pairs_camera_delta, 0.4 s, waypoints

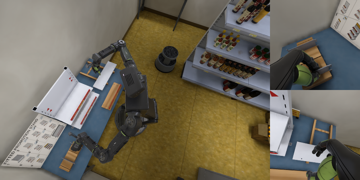R -369 -169 1223, 17 68 71, -71 -41 57, 49, tips 15 15 124, 24 79 125, 6 79 125, -10 41 66, -21 39 60. L -577 526 1181, -39 24 89, 37 -84 39, 0, tips 15 -40 124, 23 -52 125, 7 -52 126, -10 -40 60, -21 -39 55. Base. Camera 1394, 8 -40 -91

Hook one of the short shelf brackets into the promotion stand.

R: position x=+0 y=+0 z=+0 grip=+1 thumb thumb_x=+0 thumb_y=+0 thumb_z=+0 index index_x=+0 index_y=-1 index_z=+0 middle middle_x=+0 middle_y=+0 middle_z=+1 ring ring_x=+0 ring_y=+0 ring_z=+0 little little_x=+0 little_y=+0 little_z=+0 | L: position x=+2 y=-10 z=-21 rotation rx=+0.1 ry=+0.0 rz=+0.0 grip=+1 thumb thumb_x=+2 thumb_y=-19 thumb_z=-8 index index_x=-2 index_y=+10 index_z=-4 middle middle_x=-1 middle_y=+11 middle_z=-5 ring ring_x=+0 ring_y=-1 ring_z=-3 little little_x=+0 little_y=-1 little_z=-3 | base forward=+0 left=+0 turn_left=+0.0
